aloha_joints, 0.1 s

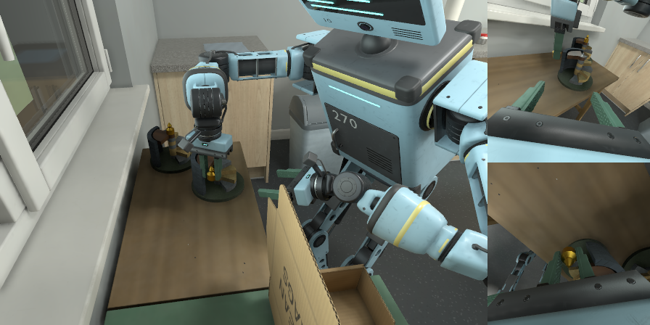R joints 117 29 -87 93 -90 93 28, 535 -128 126, 0 1 -100, 58 -81 -1, 27. L joints 85 48 -79 133 -149 28 35, 423 0 129, 38 -86 -33, -92 -40 0, 89. Torso joints 391. Base. Camera 848 505 639, -46 -69 -56, -83 55 0
[1.479, 0.838, -1.387, 2.319, -2.595, 0.488, 0.608, 0.81, 2.045, 0.514, -1.510, 1.620, -1.576, 1.621, 0.484, 0.25, 0.391, 0.000, 0.000, 0.000]

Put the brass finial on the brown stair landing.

[1.287, 0.647, -1.264, 2.253, -2.646, 0.583, 0.494, 0.81, 2.067, 0.595, -1.492, 1.717, -1.547, 1.649, 0.345, 0.00, 0.391, 0.000, 0.000, 0.000]
